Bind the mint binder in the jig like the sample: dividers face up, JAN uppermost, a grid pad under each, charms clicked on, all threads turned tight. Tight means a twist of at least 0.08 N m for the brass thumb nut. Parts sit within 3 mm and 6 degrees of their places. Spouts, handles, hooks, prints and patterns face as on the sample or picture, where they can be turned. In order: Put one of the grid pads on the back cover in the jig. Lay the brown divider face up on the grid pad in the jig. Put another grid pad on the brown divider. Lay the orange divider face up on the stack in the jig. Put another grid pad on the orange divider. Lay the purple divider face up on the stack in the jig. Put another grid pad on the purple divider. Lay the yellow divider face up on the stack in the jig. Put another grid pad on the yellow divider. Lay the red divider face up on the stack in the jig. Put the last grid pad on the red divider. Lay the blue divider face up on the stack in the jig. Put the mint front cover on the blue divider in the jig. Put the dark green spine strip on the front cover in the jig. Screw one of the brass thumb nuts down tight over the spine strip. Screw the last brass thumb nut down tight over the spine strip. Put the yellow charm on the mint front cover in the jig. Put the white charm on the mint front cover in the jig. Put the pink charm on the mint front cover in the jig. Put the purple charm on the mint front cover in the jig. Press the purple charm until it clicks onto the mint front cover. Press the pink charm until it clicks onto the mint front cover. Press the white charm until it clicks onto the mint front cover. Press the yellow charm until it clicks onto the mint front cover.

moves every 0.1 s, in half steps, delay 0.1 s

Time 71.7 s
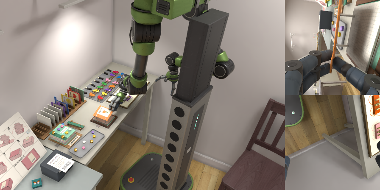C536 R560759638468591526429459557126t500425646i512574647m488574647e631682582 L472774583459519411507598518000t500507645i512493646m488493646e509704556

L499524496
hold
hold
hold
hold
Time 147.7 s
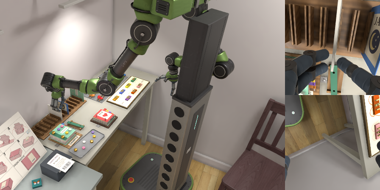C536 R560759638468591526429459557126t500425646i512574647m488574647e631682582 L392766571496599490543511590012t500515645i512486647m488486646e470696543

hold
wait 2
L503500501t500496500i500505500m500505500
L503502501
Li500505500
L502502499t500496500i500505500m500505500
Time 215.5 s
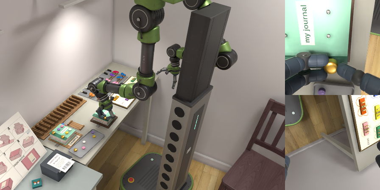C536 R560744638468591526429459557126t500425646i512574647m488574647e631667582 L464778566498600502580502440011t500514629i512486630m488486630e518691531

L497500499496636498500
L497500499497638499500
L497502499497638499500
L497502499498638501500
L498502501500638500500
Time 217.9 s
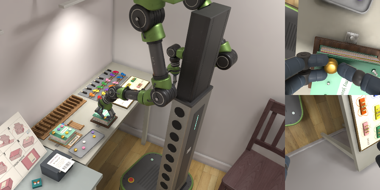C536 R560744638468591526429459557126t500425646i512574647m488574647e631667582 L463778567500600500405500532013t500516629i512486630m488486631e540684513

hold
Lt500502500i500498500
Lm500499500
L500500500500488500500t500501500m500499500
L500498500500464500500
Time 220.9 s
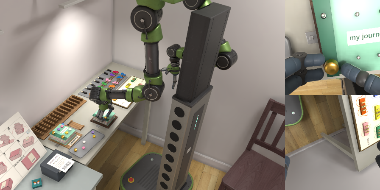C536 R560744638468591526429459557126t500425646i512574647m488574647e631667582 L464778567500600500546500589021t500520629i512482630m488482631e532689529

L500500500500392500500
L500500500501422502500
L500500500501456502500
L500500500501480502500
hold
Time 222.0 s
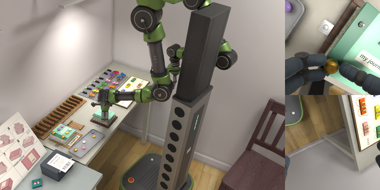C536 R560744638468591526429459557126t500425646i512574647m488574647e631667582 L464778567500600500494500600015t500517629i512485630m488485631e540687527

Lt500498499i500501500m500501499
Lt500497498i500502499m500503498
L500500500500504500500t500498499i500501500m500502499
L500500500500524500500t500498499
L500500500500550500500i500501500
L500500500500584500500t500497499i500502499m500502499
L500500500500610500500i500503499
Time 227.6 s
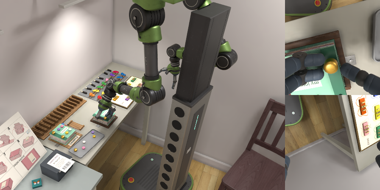C536 R560744638468591526429459557126t500425646i512574647m488574647e631667582 L463778566499600501445500417020t500519630i512482630m488482631e525690521

L504500499499362498500
L503500501499362498500
L502498499499362498500
L502498499501364497500
L500498500502364499500
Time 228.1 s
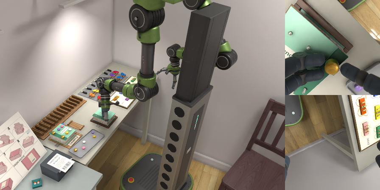C536 R560744638468591526429459557126t500425646i512574647m488574647e631667582 L464778566499600501529501404020t500519630i512482630m488482631e519691529

L503500501503364501500
L501498502502364499500
L501498502499364496500
L500498500499364496500
L500500500501362497500
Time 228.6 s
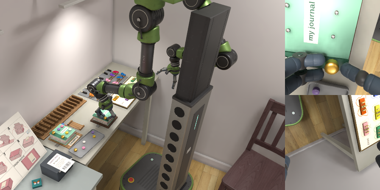C536 R560744638468591526429459557126t500425646i512574647m488574647e631667582 L464778567498600501595502470020t500519630i512482630m488482631e518691532

L501500502501362497500
L501500502502362499500
L501498502502364499500
L503498501502364499500
L500498500500362500500
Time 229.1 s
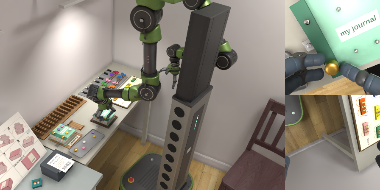C536 R560744638468591526429459557126t500425646i512574647m488574647e631667582 L464778567500600500573500569020t500519630i512482630m488482631e528690530

L500498500500370500500
L500498500500388500500
L500498500503414501500
L500500500501448502500
L500500500501476502500
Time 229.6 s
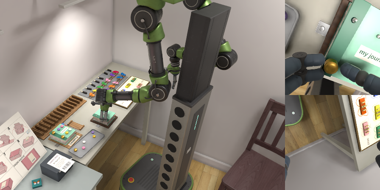C536 R560744638468591526429459557126t500425646i512574647m488574647e631667582 L464778567500600500505500600020t500519630i512482630m488482631e538688527

hold
hold
hold
Lt500495500i500505500m500505500
hold
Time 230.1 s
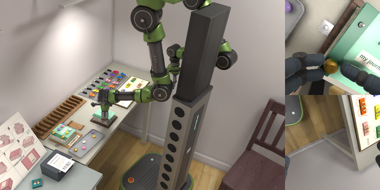C536 R560744638468591526429459557126t500425646i512574647m488574647e631667582 L464778567500600500494500600019t500519630i512482630m488482631e540687527

Lt500495500m500505500
Lt500499499i500501500m500501499
Lt500496497i500502499m500503498
Lt500493495i500504498m500505497
L500500500500508500500t500492495i500505497m500506497
L500500500500530500500m500507497
L500502500500560500500t500494497i500505498
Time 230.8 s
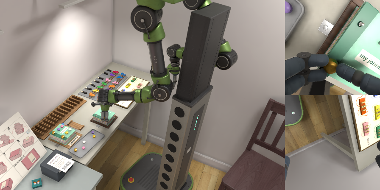C536 R560744638468591526429459557126t500425646i512574647m488574647e631667582 L464778567500600500497500600010t500513628i512486630m488486630e540687527

L500502500500592500500
L502502499500616500500i500506497
L502502499500630500500t500495498
L502502499499636498500
L502502499499638498500
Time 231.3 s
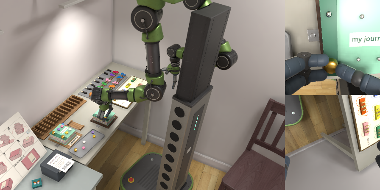C536 R560744638468591526429459557126t500425646i512574647m488574647e631667582 L464778567498600500570501572009t500513627i512487630m488486630e529690530

L502502499499638498500
L499502498499638498500
L499502498499638498500
L499502498498638501500
L499502498498638501500
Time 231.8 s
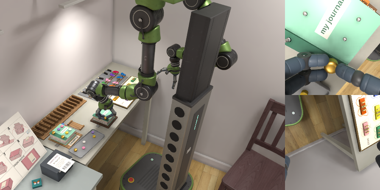C536 R560744638468591526429459557126t500425646i512574647m488574647e631667582 L464778566498600501600502492009t500512627i512487630m488487630e520691531

L499502498497638499500
L499502498496638498500
L497502499496638498500t500496499
L497502499496638498500
L497502499497638499500
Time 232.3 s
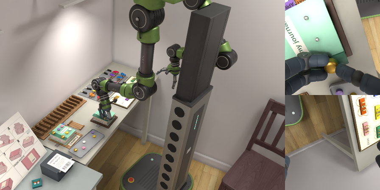C536 R560744638468591526429459557126t500425646i512574647m488574647e631667582 L464778566499600501550501414009t500513627i512487630m488487630e518691531

L497502499498638501500
L497502499498640501500
L498502501498640501500
L498502501500640500500
L498502501500640500500
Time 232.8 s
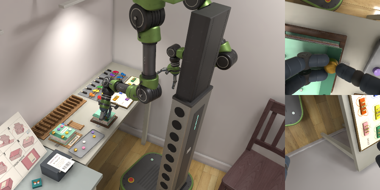C536 R560744638468591526429459557126t500425646i512574647m488574647e631667582 L464778566500600500449500414009t500513627i512487630m488487630e525690521

L498502501501640502500t500496500i500506496m500507496
L498502501499638503500
L499502503501634502500
L499504503501626502500
L499504503501610502500
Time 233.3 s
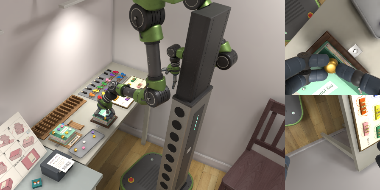C536 R560744638468591526429459557126t500425646i512574647m488574647e631667582 L463778566502600499400502492009t500513628i512487630m488487630e535686512

L498502501502590503500
L498502501502558503500
hold
hold
hold
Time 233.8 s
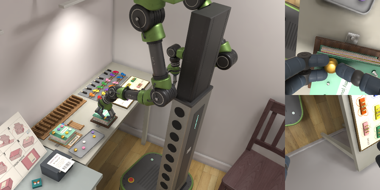C536 R560744638468591526429459557126t500425646i512574647m488574647e631667582 L463778567500600500405500531009t500513628i512487630m488487631e540685513

hold
Lm500507495
Lt500498500i500503498m500504498
Lt500501500i500499500m500499500
Lt500502500i500498500m500498500
Lt500503500i500497500m500497500
Lt500504500i500496500m500496500
hold
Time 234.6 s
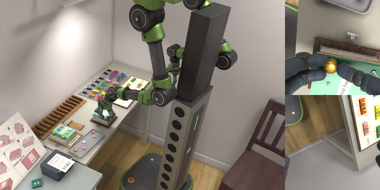C536 R560744638468591526429459557126t500425646i512574647m488574647e631667582 L463778567500600500405500532014t500515628i512484630m488484631e540685513

Lt500503500i500498500
hold
L500500500500486500500t500502501
L500500500500464500500
L500500500500432500500
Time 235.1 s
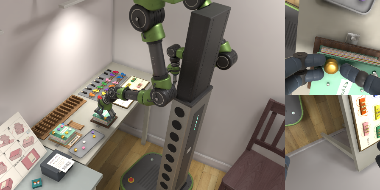C536 R560744638468591526429459557126t500425646i512574647m488574647e631667582 L464778566500600500403500525020t500519628i512482630m488482631e539685512

L497498499500402500500t500501501i500499501
L497498499499382503500
L497498499499372503500
L497498499499368503500
L497498499498366501500
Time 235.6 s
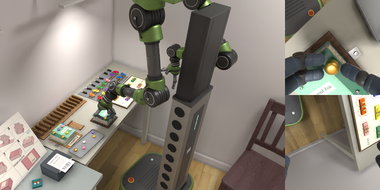C536 R560744638468591526429459557126t500425646i512574647m488574647e631667582 L463778566500600501414500450021t500519629i512482631m488482631e530688515

L500498500499366498500
L503498501499366498500
L503498501499378498500
L502500499499398498500
L502500499499428498500
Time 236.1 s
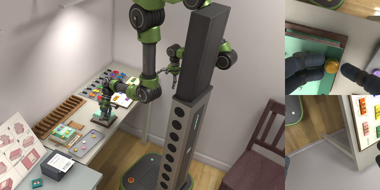C536 R560744638468591526429459557126t500425646i512574647m488574647e631667582 L464778566499600501478501402021t500519629i512482631m488482631e523690524

L502500499499460498500
hold
hold
hold
hold
Lt500495500i500505500m500505500
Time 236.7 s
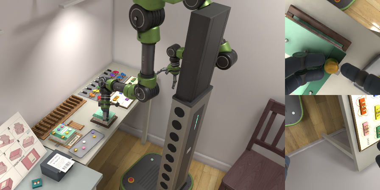C536 R560744638468591526429459557126t500425646i512574647m488574647e631667582 L464778566500600500502500400021t500519629i512482631m488482631e520691527

hold
Lt500495500i500505500m500505500
Lt500499499i500501499m500501499
Lt500496497i500502498m500502498
Lt500493495i500505497m500505497
L500500500500504500500t500491494i500507496m500506496
L500500500500524500500i500506497m500506497
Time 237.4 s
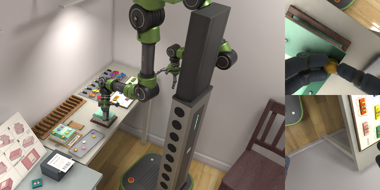C536 R560744638468591526429459557126t500425646i512574647m488574647e631667582 L464778566500600500502500400010t500514628i512486630m488487630e520691527

L498500501500552500500t500492496i500507497m500507497
L498500501500584500500t500493497
L498500501500608500500
L498500501500624500500i500507496
L498500501498630501500
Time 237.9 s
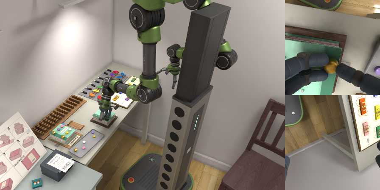C536 R560744638468591526429459557126t500425646i512574647m488574647e631667582 L463778566501600501447501415009t500513627i512487630m488487630e525690521

L498500501499632503500
L498502501499632503500
L498502501501630502500
L500502500500626500500
L500502500501610502500
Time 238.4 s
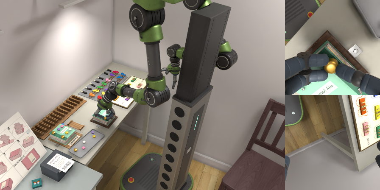C536 R560744638468591526429459557126t500425646i512574647m488574647e631667582 L463778567501600500402501482009t500513627i512487630m488487630e532687513

L498502501501590502500t500494498i500508496
L498500501501558504500
hold
hold
hold
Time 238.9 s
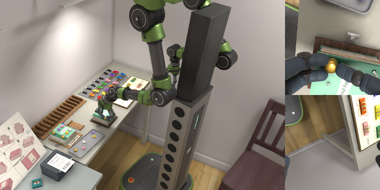C536 R560744638468591526429459557126t500425646i512574647m488574647e631667582 L463778567499600500405500531009t500512627i512486630m488487630e540685512

hold
hold
Lt500498499i500504498m500504498
Lt500501500i500501500m500501500
Lt500502500i500498500m500498500
Lt500503500i500497500m500497500
Lt500503500i500496500m500496500
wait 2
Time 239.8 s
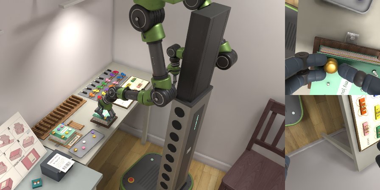C536 R560744638468591526429459557126t500425646i512574647m488574647e631667582 L463778567500600500405500532017t500517628i512483631m488483631e540685512

Lt500502501m500498500
L500500500502488499500i500499500
L500500500502466499500
L499500498499436498500t500502501
L499500498500406500500
L497498499498384501500
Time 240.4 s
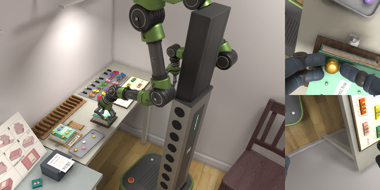C536 R560744638468591526429459557126t500425646i512574647m488574647e631667582 L464778566501600500401501510020t500519629i512482631m488482631e536685512

L497498499499372503500
L497498499499368503500
L497498499498366501500
L500498500498366501500
L503498501499366498500
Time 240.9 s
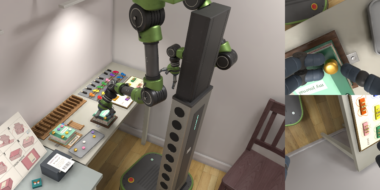C536 R560744638468591526429459557126t500425646i512574647m488574647e631667582 L463778566500600501430500429021t500519629i512482631m488482631e526689519

L503498501499378498500
L502500499499396498500
L502500499499424498500
L502500499499456498500
hold
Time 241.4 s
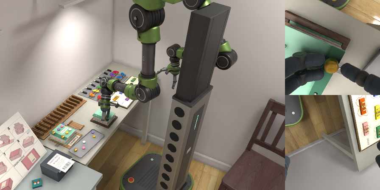C536 R560744638468591526429459557126t500425646i512574647m488574647e631667582 L464778566499600500494500400021t500519629i512482631m488482631e521691526

hold
hold
hold
Lt500496500i500504500m500504500
Li500505500m500505500
Lt500496500i500505500m500505500
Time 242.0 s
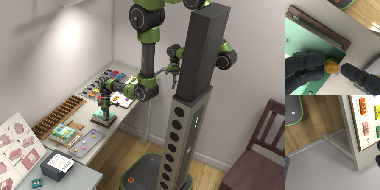C536 R560744638468591526429459557126t500425646i512574647m488574647e631667582 L464778566500600500502500400020t500519629i512482631m488482631e520691527

Lt500499500i500501500m500501500
Lt500497499i500502499m500502499
Lt500493496i500505497m500505497
L500500500500504500500t500490494i500508496m500507496
L500500500500524500500
L500500500500548500500i500508496m500507496
L498500501500580500500t500494498
